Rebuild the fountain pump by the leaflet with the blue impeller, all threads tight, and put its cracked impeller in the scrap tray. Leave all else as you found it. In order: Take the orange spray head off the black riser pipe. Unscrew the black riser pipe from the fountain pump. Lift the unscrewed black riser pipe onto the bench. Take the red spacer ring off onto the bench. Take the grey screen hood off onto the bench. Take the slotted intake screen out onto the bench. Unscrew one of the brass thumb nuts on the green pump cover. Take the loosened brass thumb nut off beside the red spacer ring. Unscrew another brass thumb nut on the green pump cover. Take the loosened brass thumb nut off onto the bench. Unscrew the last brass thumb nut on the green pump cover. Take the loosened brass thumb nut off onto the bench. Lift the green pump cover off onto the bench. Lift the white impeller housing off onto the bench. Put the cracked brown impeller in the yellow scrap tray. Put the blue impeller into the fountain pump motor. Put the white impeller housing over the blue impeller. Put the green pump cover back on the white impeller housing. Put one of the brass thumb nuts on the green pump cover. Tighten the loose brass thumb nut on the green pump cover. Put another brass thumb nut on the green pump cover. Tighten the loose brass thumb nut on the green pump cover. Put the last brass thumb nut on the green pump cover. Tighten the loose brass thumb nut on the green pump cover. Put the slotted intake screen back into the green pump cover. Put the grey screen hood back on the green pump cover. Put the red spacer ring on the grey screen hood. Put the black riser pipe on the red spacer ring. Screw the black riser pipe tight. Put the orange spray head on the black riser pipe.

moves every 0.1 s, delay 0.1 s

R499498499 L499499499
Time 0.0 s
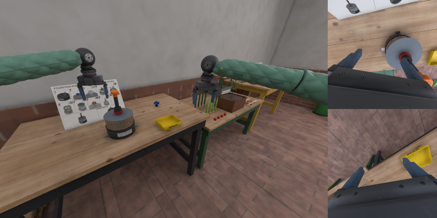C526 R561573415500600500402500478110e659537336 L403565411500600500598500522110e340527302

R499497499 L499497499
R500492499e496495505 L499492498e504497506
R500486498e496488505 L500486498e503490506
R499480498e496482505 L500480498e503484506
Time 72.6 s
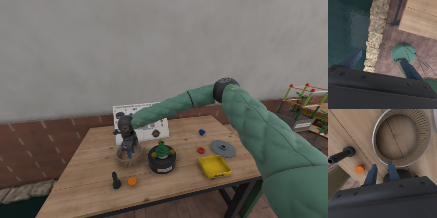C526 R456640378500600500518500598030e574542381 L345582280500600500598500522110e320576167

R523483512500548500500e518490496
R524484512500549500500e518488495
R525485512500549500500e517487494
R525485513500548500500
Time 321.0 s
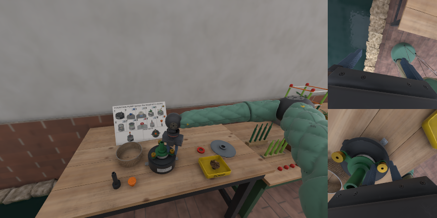C526 R514638381500600500597500477036e636556361 L344581280500600500598500522110e319575167

R501498499500446500500e497500502
R501499500500445500500
R501499500500446500500e495498503
R501499499500446501500
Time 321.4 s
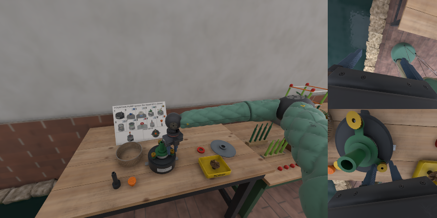C526 R514638381500600500583500556036e636556361 L344581280500600500598500522110e319575167

R501498499500446501500e496498502
R501499499500446500500
R501498500500446500500
R501499499500447500500e497499502
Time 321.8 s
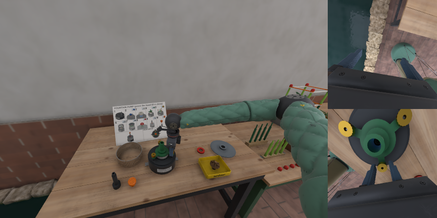C526 R514639381500600500524500597036e635555361 L344582280500600500598500522110e319576167

R501499499500446500500
R501498499500446500500e497498502
R501498499500446500500
R501499499500446500500e496499503
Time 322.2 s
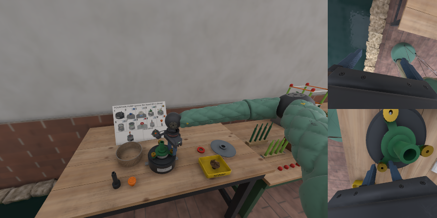C526 R514638381500600500437500578036e635553361 L344581280500600500598500522110e319575167

R501499499500446500500
R502499500500447500500e497498502
R502500499500447500500
R501498500500445500500e497499502
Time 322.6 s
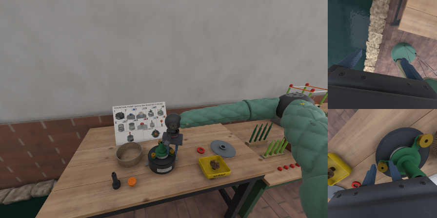C526 R514639381501600500402501517036e635554361 L344582280500600500598500522110e319576167

R500498500500446500500
R501498499500446500500e497499502
R501499499500446500500
R501498500500450500500e497498502
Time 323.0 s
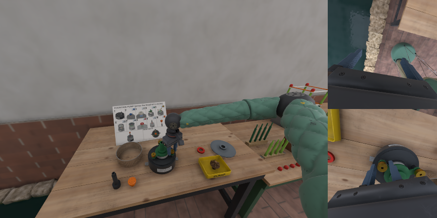C526 R514638381500600500427501431036e635553361 L344582280500600500598500522110e319575167

R501499499500468500500
hold
R501499499
R501499500500500500464
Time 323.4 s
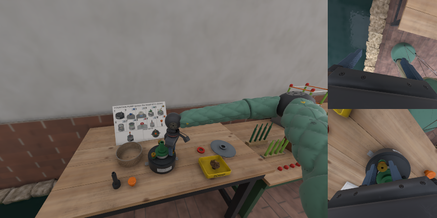C526 R514638381500600500459500409036e635552361 L344581280500600500598500522110e319575167

hold
R501499499
hold
R501499499500504500500
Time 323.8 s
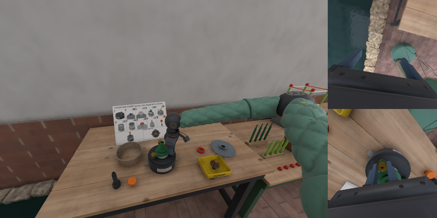C526 R514638381500600500459500409025e635552361 L344581280500600500598500522110e319575167

R501499499500523500500
R501499499500544500500e498502502
R501499499500552500500
R501499499500553500500e498502502
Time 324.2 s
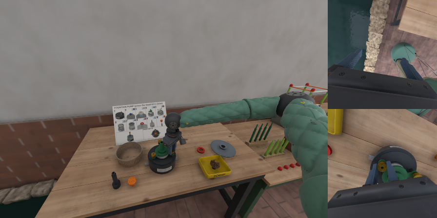C526 R514638381501600500423500436024e635552361 L344581280500600500598500522110e319575167

R501499499500554500500
R501499499500555500500e498502502
R501499499500554500500
R501499499500554500500e497501502
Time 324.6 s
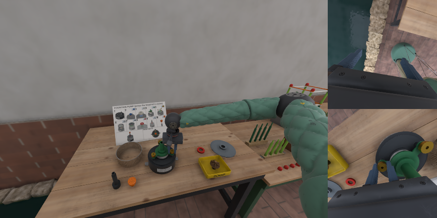C526 R514638381501600500401501513024e635553361 L344582280500600500598500522110e319576167

R501499499500554500500
R501499499500553500500
R501499499500554500500e497502502
R500499499500555500500
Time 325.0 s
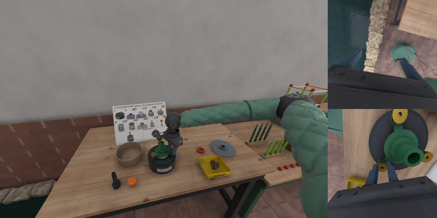C526 R514638381500600499442501582024e635554361 L344582280500600500598500522110e319576167

R500499499500554500500e498502502
R500499499500554500500
R500499500500554500500e497503502
R500499500500554500500
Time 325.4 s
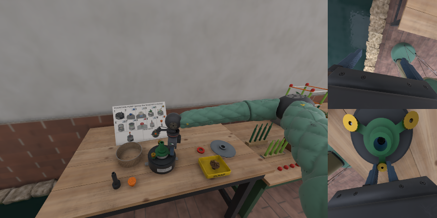C526 R514638381500600499522501598024e635555361 L344582280500600500598500522110e319575167

R500499500500554500500e498502502
R500499500501554500500
R500499500501553500500e498502502
R500499500500554500500
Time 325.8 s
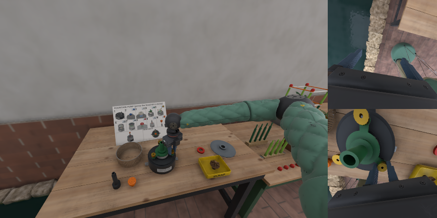C526 R514639381500600500581500559024e635556361 L344582281500600500598500522110e319576167

R501499500500554500500e497502502
R501499500501554500500
R501499500501554500500
R501499500501555500500e497503502
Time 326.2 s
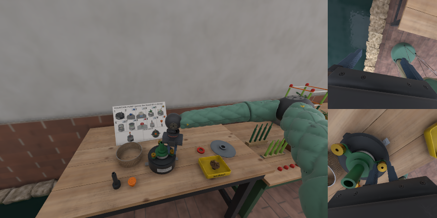C526 R514639381500600500595500470024e636556361 L344582280500600500598500522110e319576167

R501499500500554500500
R501499500500550500500e498500502
R501499500500532500500
hold
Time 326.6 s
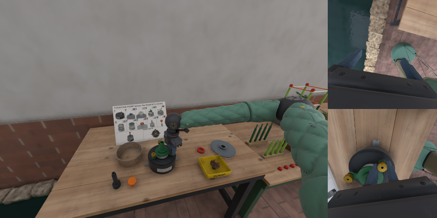C526 R514638381500600500549500413024e636557361 L344582280500600500598500522110e319576167

R501499500500502500500
hold
hold
R501499500500499500512
hold
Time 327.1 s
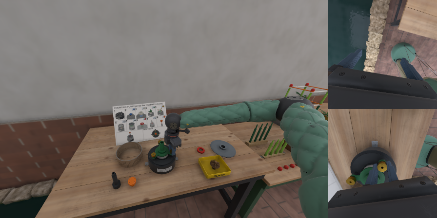C526 R514638381500600500545500411024e636557361 L344582280500600500598500522110e319575167

hold
hold
R501499499500496500500
R501498499501477500500
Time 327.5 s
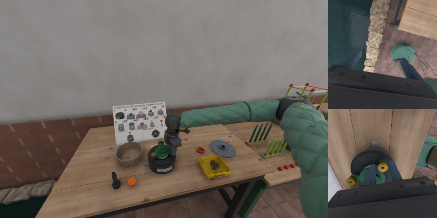C526 R514638381500600500546500411036e636557361 L344582280500600500598500522110e319575167

R501498499501457500500
R502499499500448500500e496498502
R502499499500447500500
R501499499500446500500
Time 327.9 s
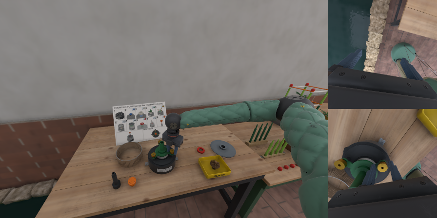C526 R514638381500600500585500448036e636556361 L344582280500600500598500522110e319576167

R501499499500445500500e497499502
R501499500500445500500
R501499500500445500500e497498502
R501499499500447500500
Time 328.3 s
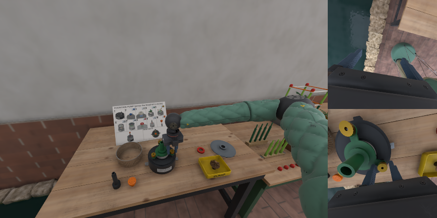C526 R514638381500600500593500537036e636556361 L344582280500600500598500522110e319575167

R501498499500446500500e497499502
R501498499500446500500
R501499499500446500500e498499502
R501499499500446500500
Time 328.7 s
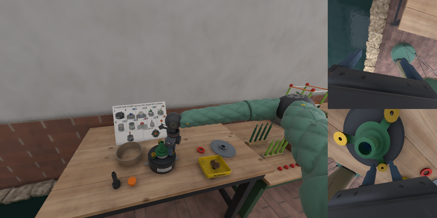C526 R514638381500600500536500593036e636555361 L344581280500600500598500522110e319575167

R501499499500445500500e495498503
R501499499500446500500
R501499500500447500500
R502500499499445500500e497500502
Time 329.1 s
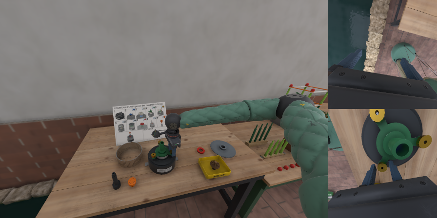C526 R514639381500600500454500589036e635554361 L344582280500600500598500522110e320576167

R502499499499447500500
R501498500500445500500e497498502
R501498500500446500500
R501499499500447500500e495499503
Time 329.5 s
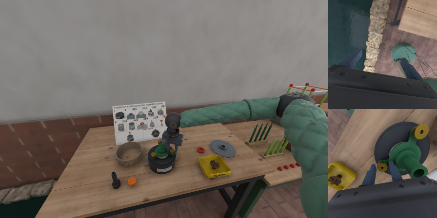C526 R514638381501600500404501527036e635553361 L344581280500600500598500522110e319575167

R501499499500446500500
R501499499500447500500e498499502
R501499499500445500500
R501498500500445500500e497498502
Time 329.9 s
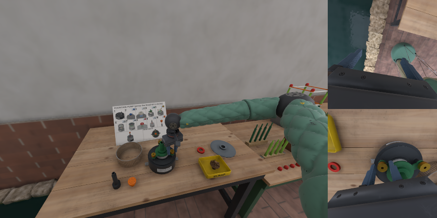C526 R514638381501600500415501447036e635553361 L344582280500600500598500522110e319575167

R501498500500450500500
R501499499500469500500
hold
hold
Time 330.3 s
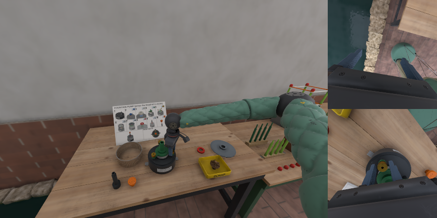C526 R514638381501600500459500409036e635552361 L344582280500600500598500522110e319575167

R501498499500500500464
hold
hold
hold
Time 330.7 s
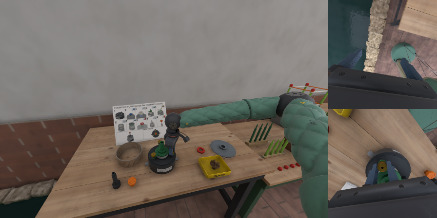C526 R514638381501600500459500409025e635552361 L344582280500600500598500522110e319575167

R501499500500504501500
R501499500500523501500e496500502
R501499500500544500500
R501499500500553500500
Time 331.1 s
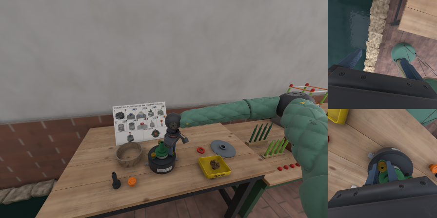C526 R514638381501600500439500421024e635552361 L344582280500600500598500522110e319576167

R501499500500555500500e497502502
R501499500500555500500
R501499500500555500500e497502502
R501499500500554500500
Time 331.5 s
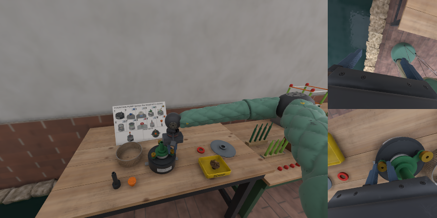C526 R514638381500600499400500492024e635553361 L344581280500600500598500522110e319575167

R501499500500555500500e497502502
R501499500500554500500
R501499500500555500500e497502502
R501499500500554500500
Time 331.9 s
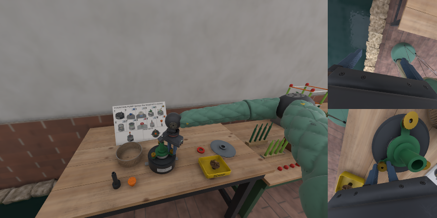C526 R514638381500600499426500568024e635554361 L344581280500600500598500522110e319575167

R501499500500555500500e497502502
R501499500500554500500
R501499500500555500500e496502502
R501499500500555500500
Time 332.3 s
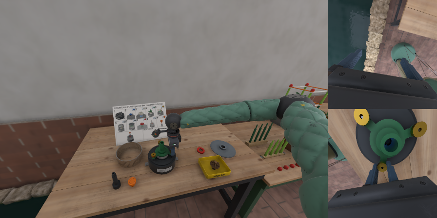C526 R514639381499600499501501600024e636555361 L344582280500600500598500522110e319575167

R501499500500554500500
R501499500500555500500e497502502
R501499500500554500500
R501499500500554500500e495502503
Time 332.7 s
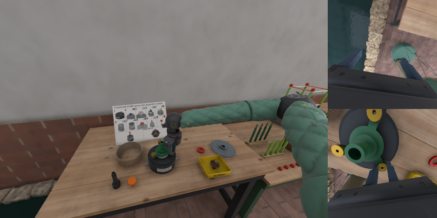C526 R514638381499600500574500567024e636555361 L344581280500600500598500522110e319575167

R501499500500554500500
R501499500500554500500e495501503
R501499500500555500500
R501499500500555500500
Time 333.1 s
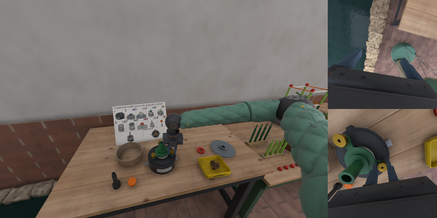C526 R514639381500600500600500491024e636556361 L344582280500600500598500522110e319576167

R501499500500554500500e498502502
R501499500500554500500
R501499500500550500500e498502502
R501499500500532500500
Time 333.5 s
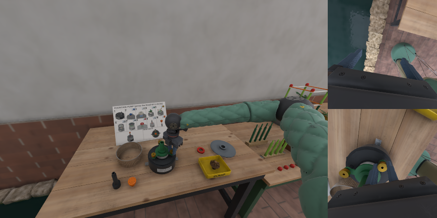C526 R514639381500600500561500421024e636557361 L344582280500600500598500522110e319575167

R501499500500511500500
hold
hold
R501499500500500500512
hold
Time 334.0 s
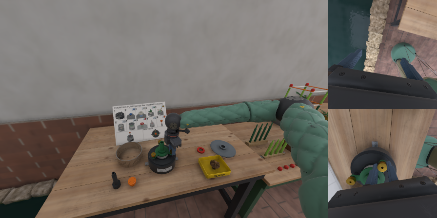C526 R514638381500600500545500411024e636557361 L344581281500600500598500522110e319575167

hold
hold
R501499498500487500500
R501499499500466500500
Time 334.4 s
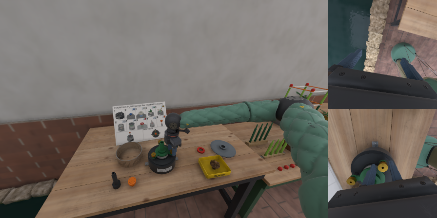C526 R514638381500600500545500411036e636557361 L344582280500600500598500522110e319575167

R501499499500452500500e497498502
R501499499500447501500
R501499499500445501500e498498501
R501499500500446500500
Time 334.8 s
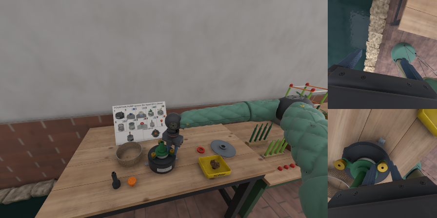C526 R514638381500600500590500457036e636556361 L344581280500600500598500522110e319575167

R501498500500446500500
R501499499500445500500e498498502
R502499499500445500500
R501499499500447500500e496498503
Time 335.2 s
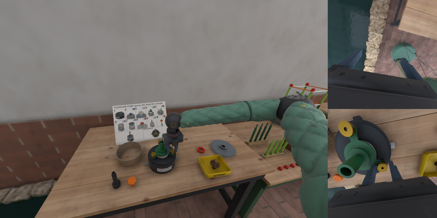C526 R514638381500600500593500538036e636555361 L344581280500600500598500522110e319575167

R501499499500447501500
R501499499500446501500e496499502
R502499499500446500500
R501498500501445500500e497499502
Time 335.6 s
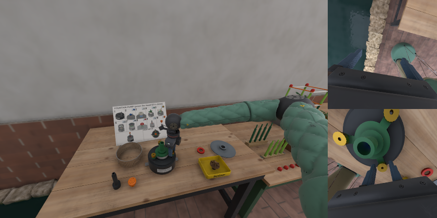C526 R514639381500600499535501593036e635555361 L344582280500600500598500522110e319576167

R501499500500445500500
R501499499500447500500e495499503
R501499499500447500500
R501499499500446500500e495499503
